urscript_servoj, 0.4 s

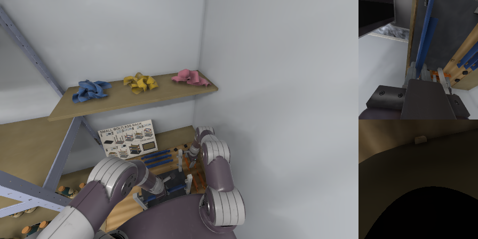R joints 17 72 32 60 33 23 43, 452 -257 35, 0 22 -98, -100 1 0, 85. L joints -40 -2 85 87 88 11 44, 248 -24 196, 1 -26 -97, 100 1 0, 15. Torso joints 983. Base. Camera 21 -28 983, 68 -23 -69, -32 -95 0
servoj([0.2910, 1.2532, 0.5575, 1.0455, 0.5705, 0.4022, 0.7455]) # right
rq_move(24) # right
servoj([-0.6941, -0.0421, 1.4799, 1.5179, 1.5321, 0.1980, 0.7635]) # left
rq_move(214) # left
set_torso([0.983])
set_base([0.000, 0.000, 0.0000])

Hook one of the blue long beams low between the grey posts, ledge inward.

servoj([0.2911, 1.2524, 0.5592, 1.0449, 0.5739, 0.4011, 0.7426]) # right
rq_move(51) # right
servoj([-0.7025, -0.0335, 1.4969, 1.4973, 1.5301, 0.2005, 0.7507]) # left
rq_move(254) # left
set_base([0.000, 0.000, -0.0001])
